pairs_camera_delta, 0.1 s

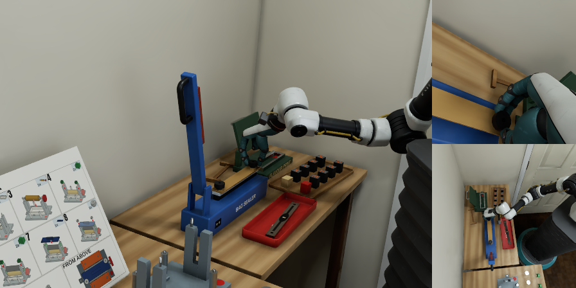R 104 52 1749, -7 94 34, -74 -27 61, 13, tips 2 34 121, 24 60 124, 8 64 124, -10 41 57, -22 41 52. Base. Camera 748, 7 -94 -34

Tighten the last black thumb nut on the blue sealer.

position x=+1 y=-1 z=+0 rotation rx=-0.9 ry=+18.0 rz=+6.0 grip=-13 thumb thumb_x=+24 thumb_y=+30 thumb_z=-13 index index_x=-3 index_y=-13 index_z=-5 middle middle_x=-3 middle_y=-18 middle_z=-8 ring ring_x=-1 ring_y=+1 ring_z=-1 little little_x=+0 little_y=+1 little_z=-1 | base forward=+0 left=+0 turn_left=-0.1
